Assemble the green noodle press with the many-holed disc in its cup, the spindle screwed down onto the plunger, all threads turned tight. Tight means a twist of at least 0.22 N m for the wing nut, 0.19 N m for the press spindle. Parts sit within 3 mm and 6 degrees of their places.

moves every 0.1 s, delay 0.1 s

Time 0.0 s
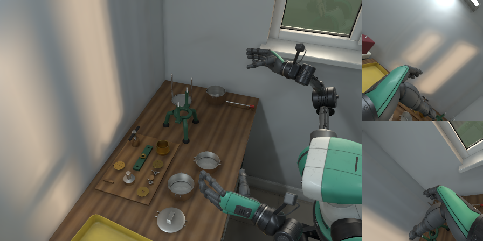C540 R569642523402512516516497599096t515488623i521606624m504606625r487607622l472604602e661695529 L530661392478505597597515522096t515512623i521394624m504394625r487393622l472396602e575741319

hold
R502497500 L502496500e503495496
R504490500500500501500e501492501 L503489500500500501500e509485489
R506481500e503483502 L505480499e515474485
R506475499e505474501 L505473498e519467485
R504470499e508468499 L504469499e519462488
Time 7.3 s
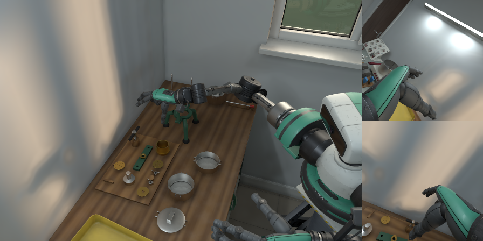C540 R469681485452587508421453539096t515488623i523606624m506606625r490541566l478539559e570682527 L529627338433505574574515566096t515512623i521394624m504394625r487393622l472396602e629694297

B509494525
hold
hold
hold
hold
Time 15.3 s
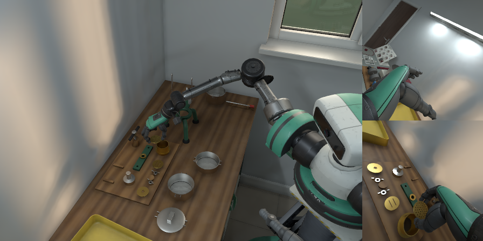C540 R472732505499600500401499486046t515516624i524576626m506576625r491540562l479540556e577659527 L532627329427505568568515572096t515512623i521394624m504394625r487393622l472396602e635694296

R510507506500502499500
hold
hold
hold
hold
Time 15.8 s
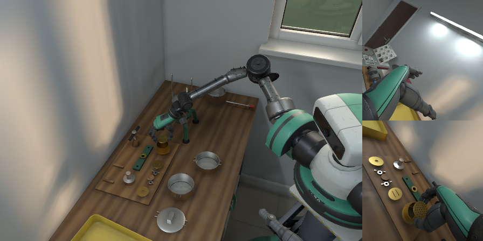C540 R480735509500600500400500491046t515516624i524576626m506576625r491540562l479540556e581656527 L531627329427505568568515572096t515512623i521394624m504394625r487393622l472396602e635694296

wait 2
R500505499
R500510498499500499500
R500513498
R499511499
R499507500499500500500
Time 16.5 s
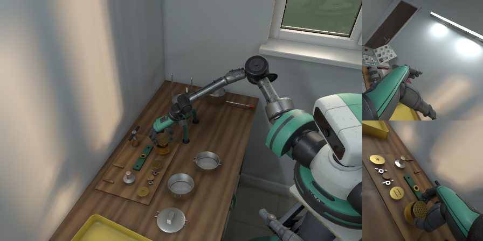C540 R480739508501600499400501490046t515516624i524576626m506576625r491540562l479540556e579657527 L531627329427505568568515572096t515512623i521394624m504394625r487393622l472396602e635694296

hold
hold
R501499500
Ri500498499m500499500
Rt500502500i500499500
Rt500501500i500501500m500499500
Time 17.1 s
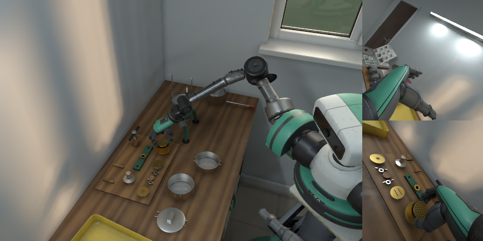C540 R480740508501600498400501490045t515516624i524576626m506576625r491540562l479540556e579658527 L531627329427505568568515572096t515512623i521394624m504394625r487393622l472396602e635694296

Rt500499500m500501500
Rt500498500i500502500m500502500
Rt500497500i500503500m500503500
Rt500496500i500506500m500505500r500500501l500500501
Rt500498500i500504500r500500502l500500502
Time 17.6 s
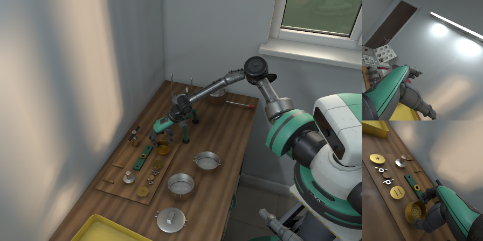C540 R480740508501600498400501490049t515514624i524578626m506578625r491540562l479540556e579658527 L531627329427505568568515572096t515512623i521394624m504394625r487393622l472396602e635694296

Rt500499500
R500500500r500500502l500500502
hold
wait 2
R498487498500502501500t500506500i500495500m500494500r499500501
R495475494499506503500m500490500
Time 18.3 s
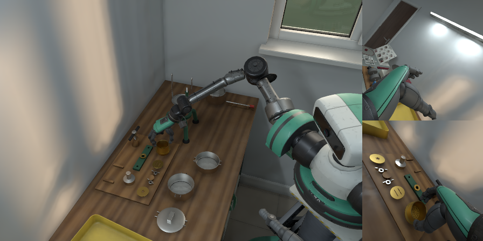C540 R480740508501600498400501491055t515512624i524582626m506582625r491540565l479539559e579658527 L531627329427505568568515572096t515512623i521394624m504394625r487393622l472396602e635694296

R487471482497512507500i500495500m500495500
R480476469495518510500t500504500i500494500m500495500e491490492
R474483460493523511500t500504500e483508497
R470488457490528512500e477526502
R468493457487531511500i499498500
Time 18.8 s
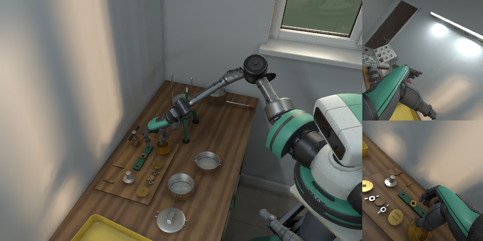C540 R471729495487599493402488518038t515519624i524573626m506572625r490540566l478539559e576655524 L532627329427505568568515572096t515512623i521394624m504394625r487393622l472396602e635694296

R467496457484532509500t500506499i499496499m500497499r500500498l501500499
R467501456481532506500t500499500i500499500m501500500r501500500l501500500
R465506455479530503500t500500501i500501500m500501500
R468512458480526502500r500500501
R476517466485518501500i500501500
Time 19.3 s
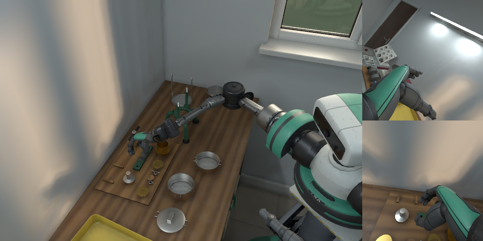C540 R453728473468592476427492568036t515521624i523571625m506572625r491540566l479539559e557685521 L532627329427505568568515572096t515512623i521394624m504394625r487393622l472396602e634694296

R486516477492511501500
R494509489
R499503497499501500500
hold
hold
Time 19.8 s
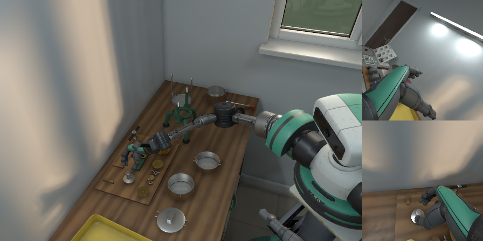C540 R447733464463588471437500578036t515521625i523572625m506572625r490540566l479539559e548702510 L532627329427505568568515572096t515512623i521394624m504394625r487393622l472396602e634694296

hold
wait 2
R498509499
R496520499
R496528499
R498525500
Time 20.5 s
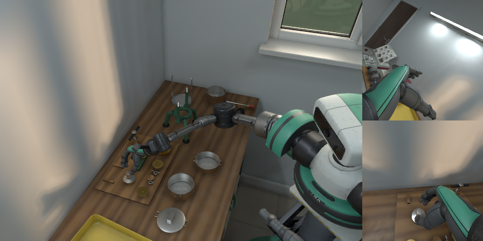C540 R446737464464588471437500578036t515521625i523572625m506572625r490540566l479539559e548704510 L532627329427505568568515572096t515512623i521394624m504394625r487393622l472396602e635694296

R500516499
hold
hold
hold
hold
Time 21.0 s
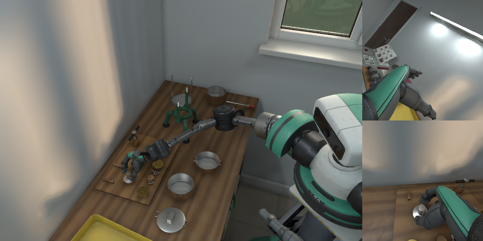C540 R446744464464588471437500578036t515521625i523572625m506572625r490540566l479539559e548706509 L532627329427505568568515572096t515512623i521394624m504394625r487393622l472396602e634694296

Rt500508499i500494500m500495500
Rt500513499i500489500m500489500
Rt500512500i500488500m500488500
Rt500501500i500499500m500499500
Rt500504499i500499499m500499499r500500499l500500499
Rt501510496i499497498m500497497r500500497l500500497
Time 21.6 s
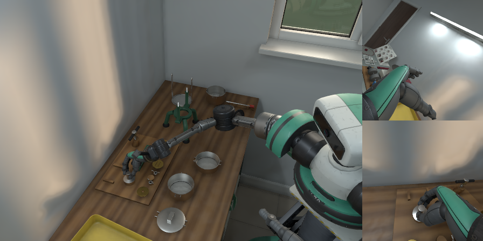C540 R446744464464588471437500578017t515531625i524563626m506564626r490540566l479539559e548706509 L531627329427505568568515572096t515512623i521394624m504394625r487393622l472396602e634694296

Rt501515495i499492498m500492497
Rr500500497l501500497
Rt501509498i499495499m500493499r500500497
Rt500507498i500497499m500495498r500500497l501500498
Rm500495498r500500497l500500498
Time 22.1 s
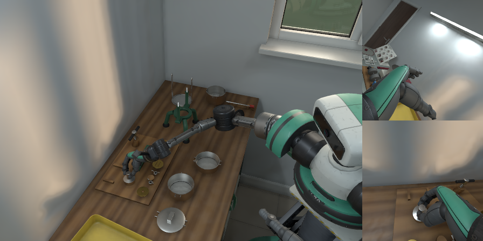C540 R446744464464588471437500578013t515534624i523560625m506563625r490540562l479540555e548706509 L532627329427505568568515572096t515512623i521394624m504394625r487393622l472396602e634694296

Rr500500497l500500498
Rl500500498
R500497501
R500486501r500501498l500501498
R503472504500501501500
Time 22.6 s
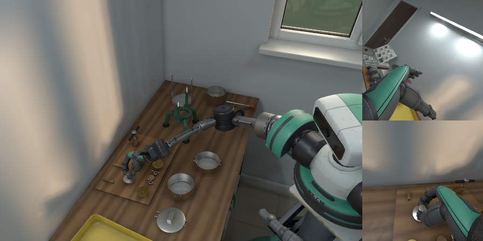C540 R446744464464588471437500578013t515533624i524560625m506563625r490540558l479540553e548706509 L531627329427505568568515572096t515512623i521394624m504394625r487393622l472396602e634694296

R513461516500503501500
R525458531501506501500t501509497r499502499l500501499
R534464544501509500500t501511497i499497499
R539473548501510500500t501512497i499496499m499494498e537415532
R542482550501511500500i499495499m499493498r500502499
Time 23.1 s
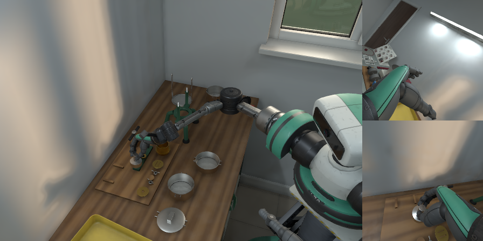C540 R456727477460588475445498583013t515534624i524560625m506563625r490542556l478541551e555691519 L531627329427505569568515572096t515512623i521394624m504394625r487393622l472396602e634694296

R543488552500512500500t501512496
R544495553499513499500i499494498m500492497r500501500
R541500552499513499500
R534507542499511499500
R523512530499508499500
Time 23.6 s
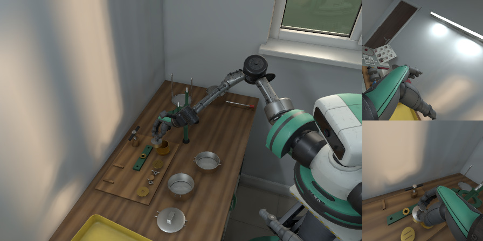C540 R476723502455588484463499593012t515534624i524559625m506563625r490543556l478542550e576656525 L532627329427505568568515572096t515512623i521394624m504394625r487393622l472396602e635694296

R512510515
hold
R501500501
hold
hold
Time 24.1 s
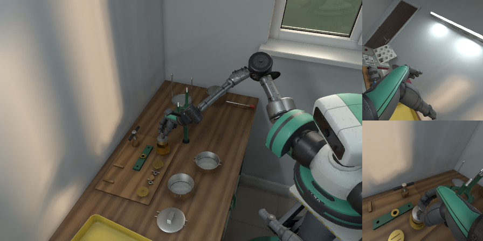C540 R481727508455588485468500595012t515534624i524559625m506563625r490543556l478542550e581652525 L531627329427505568568515572096t515512623i521394624m504394625r487393622l472396602e635694296

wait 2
R499500499501500499500
R499502499503500497500
R499503499504500496500
R498503499504500497500
R498503499504500497500
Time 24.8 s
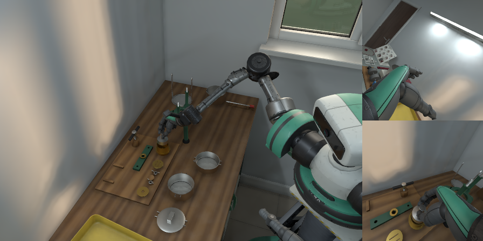C540 R481728508458590487468498595012t515534624i524559625m506563625r490543556l478542550e579653524 L532627329427505568568515572096t515512623i521394624m504394625r487393622l472396602e635694296

R499504499504500497500
R499507499503500497500
R499511499
R500514500
R500514500
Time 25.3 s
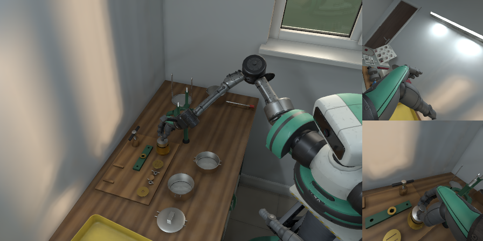C540 R480731508463593493467494594012t515534624i524559625m506563625r490543556l478542550e575656524 L531627329427505568568515572096t515512623i521394624m504394625r487393622l472396602e635694296

R501515500
R500514500
R501514500
R500512500
R501508500
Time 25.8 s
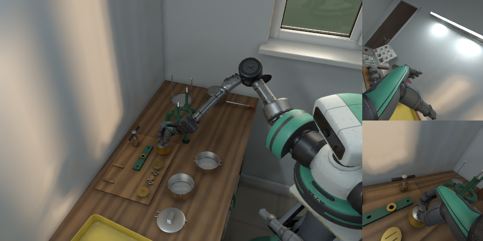C540 R480738508463592493468494594012t515534624i524559625m506563625r490543556l478542550e572659524 L531627329427505568568515572096t515512623i521394624m504394625r487393622l472396602e635694296

Rt500511497m500492497
hold
hold
hold
hold
